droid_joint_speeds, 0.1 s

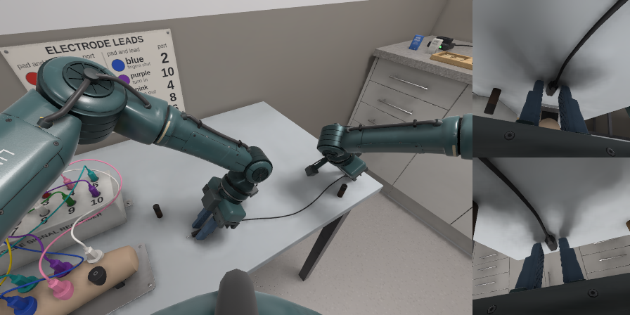R joints 94 36 -123 86 59 -79 -55, 560 -342 20, 28 -57 -77, 90 43 0, 22. L joints 98 -4 -130 82 115 -92 9, 373 87 17, -28 59 -76, -91 -42 0, 22. Torso joints 326. Base. Head 0 42. Camera 113 0 481, 74 0 -67, 0 -100 0

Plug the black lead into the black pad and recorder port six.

[-0.04, -0.02, 0.00, -0.06, 0.00, 0.03, -0.01, 0.80, -0.09, 0.03, 0.05, -0.05, -0.09, -0.05, 0.00, 0.80, 0.003, 0.000, 0.000, 0.00, 0.00, 0.00]
